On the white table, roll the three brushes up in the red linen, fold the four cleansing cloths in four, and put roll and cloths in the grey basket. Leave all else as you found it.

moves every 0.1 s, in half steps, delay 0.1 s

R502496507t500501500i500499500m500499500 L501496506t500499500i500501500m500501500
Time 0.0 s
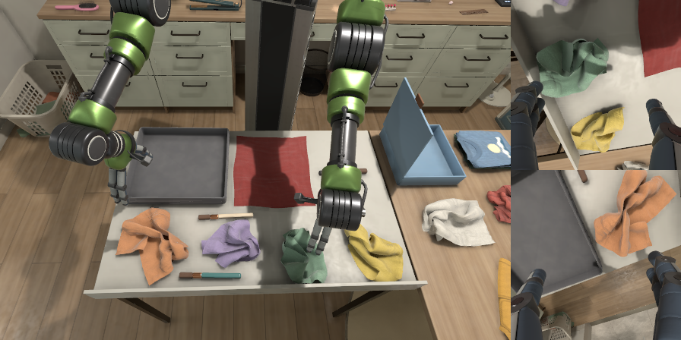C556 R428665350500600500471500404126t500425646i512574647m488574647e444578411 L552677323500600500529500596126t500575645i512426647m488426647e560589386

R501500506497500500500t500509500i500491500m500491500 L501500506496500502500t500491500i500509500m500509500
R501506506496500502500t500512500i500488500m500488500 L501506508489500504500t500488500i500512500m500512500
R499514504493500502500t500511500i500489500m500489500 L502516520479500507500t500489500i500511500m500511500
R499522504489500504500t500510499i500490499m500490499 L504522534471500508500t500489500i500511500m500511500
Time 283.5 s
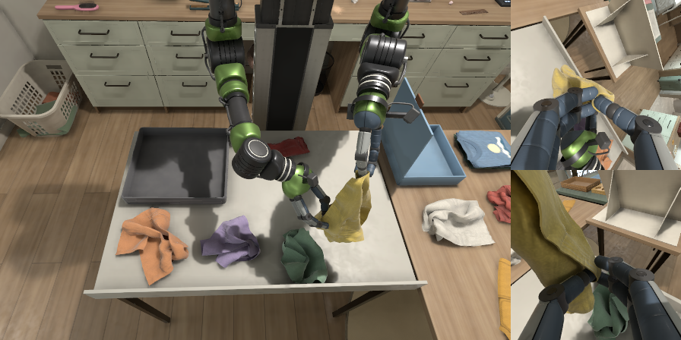C556 R549661317555550433423499436000t500496646i512507648m488505647e486622427 L563619327502576435446446435000t500506642i512494644m488494645e601622447

R487480513492496519500 L516488515496528473500
R486482514494496521500 L516490515496530473500
R486480514492496519500 L514492514496532473500
R486480514494496521500 L514492514497532472500
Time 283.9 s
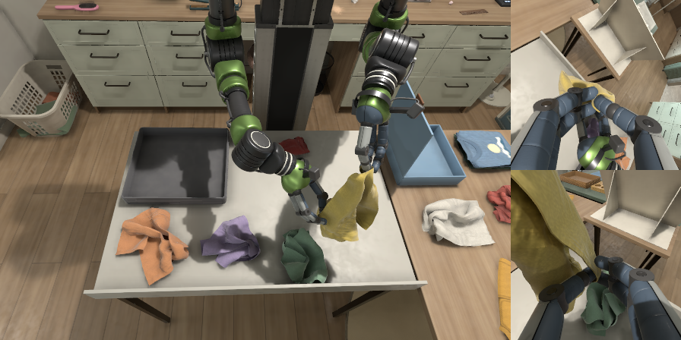C556 R547658319551554433426488434000t500496646i512507648m488505647e486623429 L565618329502575433428455447000t500506642i512494644m488494645e600621450

R486480514492496519500 L514494514495532471500
R486480514494496521500 L516496512495530471500
R488480516494496521500 L516498512495530471500
R488480516494496521500 L516498512495530471500
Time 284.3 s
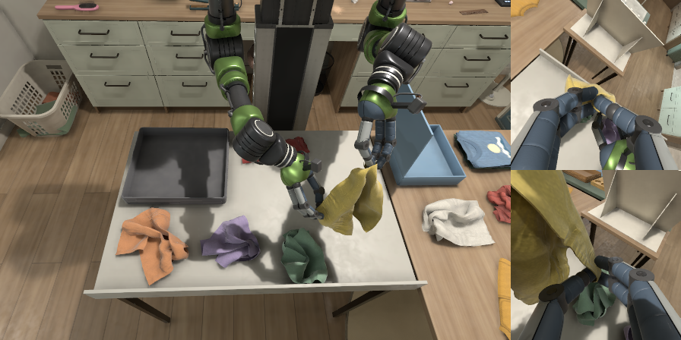C556 R545655321547556432429478433000t500496646i512507648m488505647e486623431 L567617331502573432415465460000t500506642i512494644m488494645e600621451

R489480517492496519500 L514498514495530471500
R489480517492496519500 L513500513497530472500
R489480517492496519500 L513500513498530470500
R489480514492496519500 L514500511496530469500
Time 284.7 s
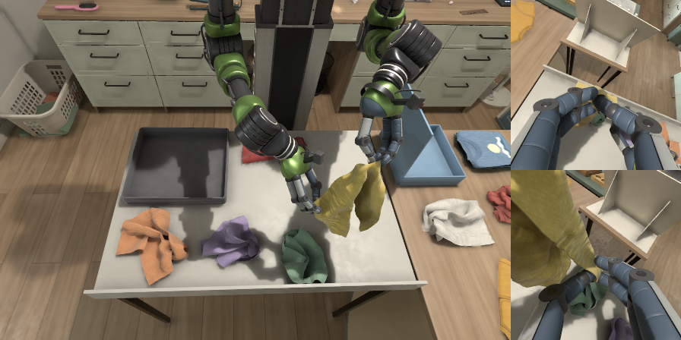C556 R543652323542559431433468433000t500497646i512506648m488505647e485623433 L570617333502571429405479476000t500506642i512494644m488494645e599621452

R489482517492496519500 L514500511496530469500
R489484517494498521500 L514502511496528469500
R489484517494498521500 L513504513496528469500
R489484517494496521500 L513508513496528469500
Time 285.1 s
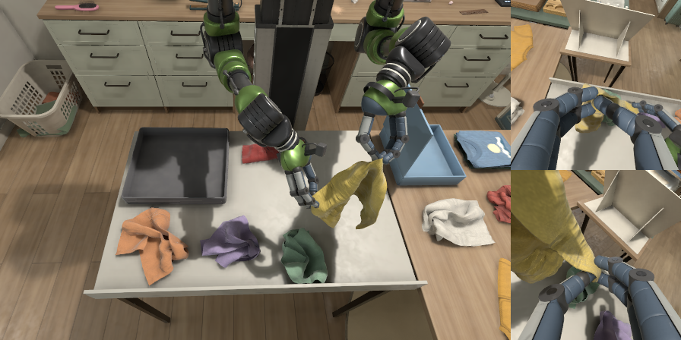C556 R541649325537560429439458433000t500497646i512506648m488505647e484623434 L572617334502569428400496493000t500506642i512494644m488494645e598621451

R492484517492496519500 L513510513496528469500
R492484517492496519500 L511510512496528469500
R492486517492496519500 L511510512496528469500
R492486517492496519500 L511510512496528469500
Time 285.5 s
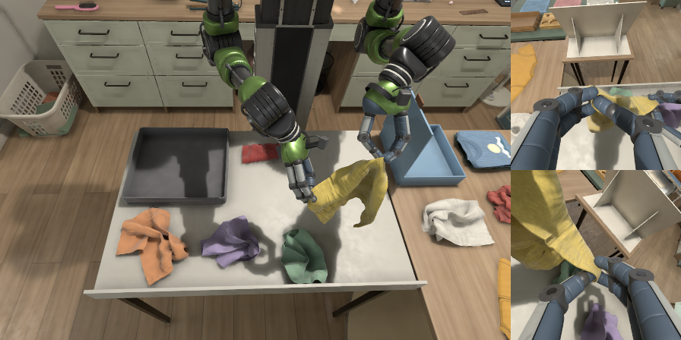C556 R539647328531561427446448434000t500497646i512506648m488505647e484622436 L575619336502567425402515510000t500506642i512494644m488494645e597621451

R491488518494496521500 L511512512496528469500
R492486517494496521500 L510514513495528468500
R492488517494496521500 L510516513496526466500
R492488517492496519500 L508518512496526466500
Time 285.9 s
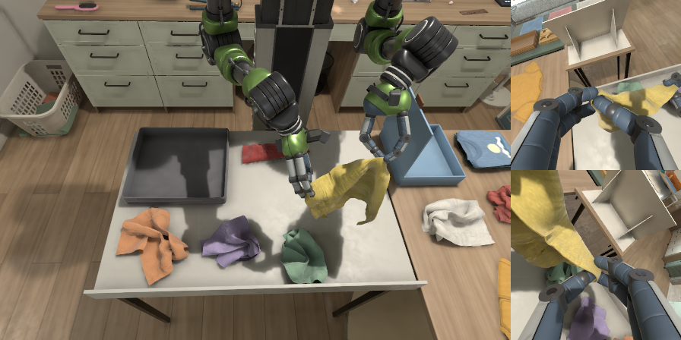C556 R538645330526562426454440434000t500497646i512506648m488505647e483622437 L576621337502565424408530523000t500506642i512494644m488494645e597621451

R494490518491496521500 L508518512496526466500
R494490518491496521500 L508520512496526469500
R495490519492496519500 L508520512498526468500
R495492519494496521500 L508522512496526466500
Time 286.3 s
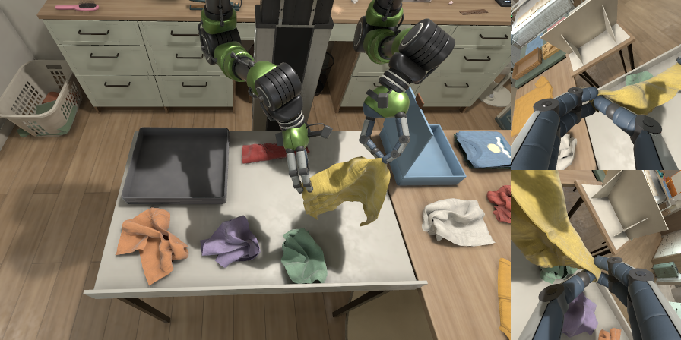C556 R537643333520561423464432437000t500497646i512506648m488505647e482622438 L578624339502562422421549537000t500506642i512494644m488494645e597621452

R495494519494496521500 L507524511496526466500
R495494516494498521500 L507524511496524466500
R496494518492498519500 L507524511496524466500
R496494518492496519500 L507524511496524466500
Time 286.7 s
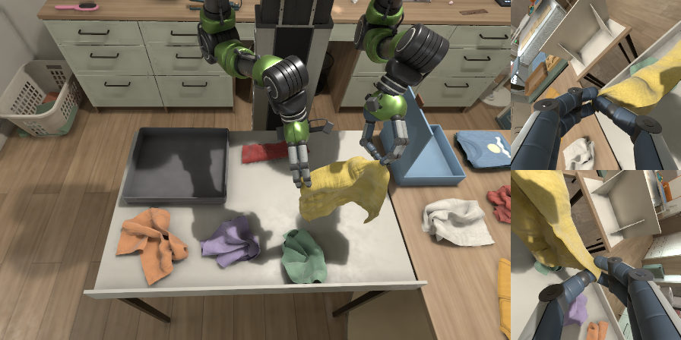C556 R536642335515560421472427438000t500497646i512506648m488505647e481622439 L579628340502560420436562545000t500506642i512494644m488494645e598621454

R498494519492496519500 L504526511496524466500
R498494519492496519500 L504526511496524466500
R498494519494496521500 L504526511495524465500
R499496517494496521500 L504528511495524465500
